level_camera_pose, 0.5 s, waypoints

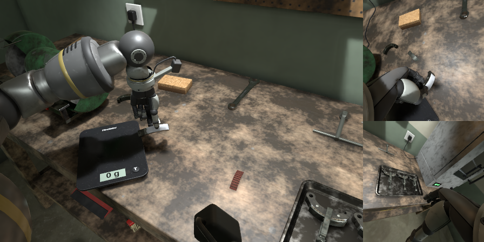R 114 281 36, 0 100 0, 98 0 19, 81, tips 13 -10 103, 18 89 104, 3 90 105, -11 90 102, -24 88 86. L -87 416 492, 14 83 -54, 21 -56 -80, 10, tips 17 -46 98, 18 -69 106, 4 -68 106, -8 -34 55, -18 -33 50. Camera 497, -3 63 78, 100 5 0
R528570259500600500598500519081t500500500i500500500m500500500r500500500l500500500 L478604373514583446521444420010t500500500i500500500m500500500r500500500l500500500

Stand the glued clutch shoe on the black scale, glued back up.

R529571259500600500598500519081 L466604373483563424487422438000t500493496i500505499m500504499l500500499
